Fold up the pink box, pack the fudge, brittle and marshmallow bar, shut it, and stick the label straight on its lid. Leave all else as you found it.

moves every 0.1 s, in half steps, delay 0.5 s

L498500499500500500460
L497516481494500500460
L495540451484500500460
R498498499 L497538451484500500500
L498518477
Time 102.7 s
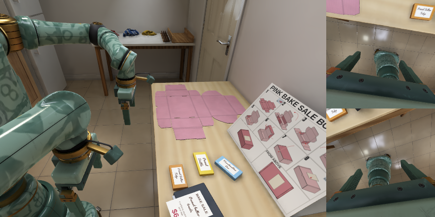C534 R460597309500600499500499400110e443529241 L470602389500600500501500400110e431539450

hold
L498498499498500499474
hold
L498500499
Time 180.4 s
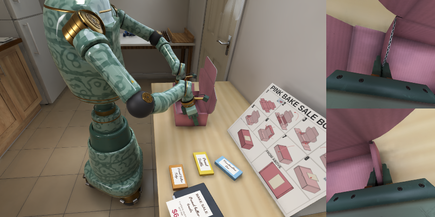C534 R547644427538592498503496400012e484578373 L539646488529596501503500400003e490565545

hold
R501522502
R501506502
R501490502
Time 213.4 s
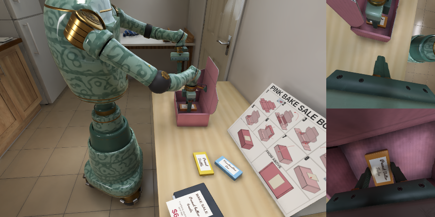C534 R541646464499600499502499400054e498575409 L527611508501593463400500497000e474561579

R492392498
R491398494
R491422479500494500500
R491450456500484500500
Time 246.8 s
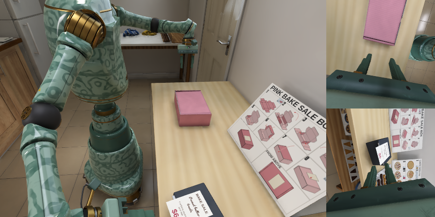C534 R495619303583547529545412516024e417575349 L537597501502597476400500494051e487550568

R525530513503500490500
R531536515503500490500
R531534515503500490500
R529526514502500492500
R529518514502500494500
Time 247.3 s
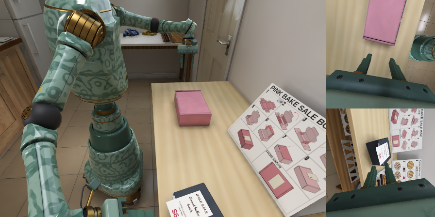C534 R496621304584546529544411515024e418576349 L537597501502597476400500494051e487550568

R528510512
R526504511
R526502509
R525500509e509498498
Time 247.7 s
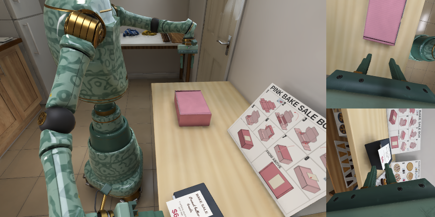C534 R503628307587539530537408513024e427580351 L537597501502597476400500494051e487550568

R515500506e501496496
R504498501500500500476
R498494499
R498492499
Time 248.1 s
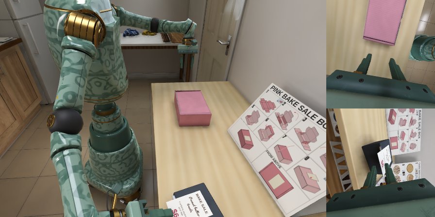C534 R510630310587538530536408513024e431582353 L537597501502597476400500494051e487550568

R498494499
R498504499
hold
R496504499
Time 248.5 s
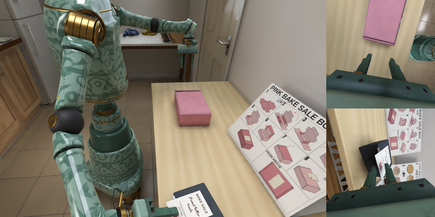C534 R512629311587538530536407513002e430581352 L537597501502597476400500494051e487550568

hold
hold
R492488498
R488470497
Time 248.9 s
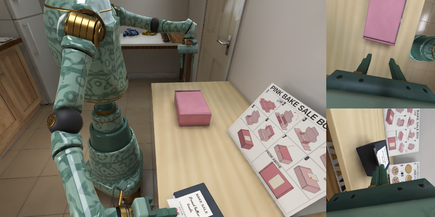C534 R512627311588537530535407512000e430581352 L537597501502597476400500494051e487550568

R478456496
R476450496
R471450492
R466452489
R462448488499500502500
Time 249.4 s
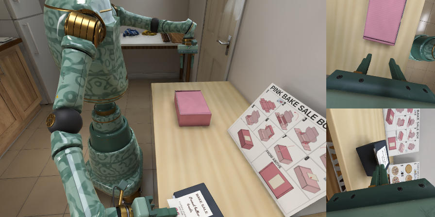C534 R511624310587538530536407512000e427581352 L537597501502597476400500494051e487550568

R463442490498500506500
R471436494496498515500
R481432501493498525500
R501444521491500526500
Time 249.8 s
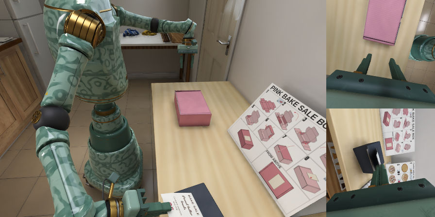C534 R505615308587538530536408513000e418577350 L537597501502597476400500494051e487550568

R521462545492500523500
R541478571491500525500
R554488591491500526500
R561492604490498528500
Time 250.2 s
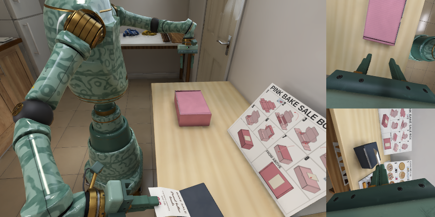C534 R498600306582550528547413516000e408567347 L537597501502597476400500494051e487550568

R564490607490498528500
R564490607490500528500
R562490608492500529500e589438462
R562490608492500529500e610446470
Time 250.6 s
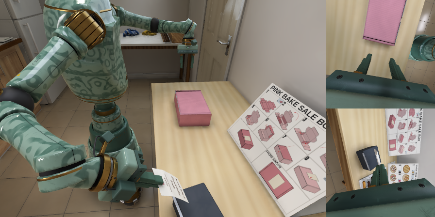C534 R506594321571567524563426522000e404557343 L537597501502597476400500494051e487550568

R560490607490502528500e624448480
R553492612492504523500
R547494616494506513500
R542498619501510498500
